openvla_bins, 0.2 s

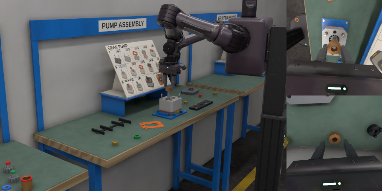R 177 -78 2409, -16 93 33, -47 22 -85, 52. L 140 -50 1888, -1 97 26, -79 -17 59, 38. Base. Camera 1444, 1 -97 -26

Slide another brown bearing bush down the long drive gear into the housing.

128 128 128 128 128 128 120 128 133 129 128 128 128 50 128 128 128
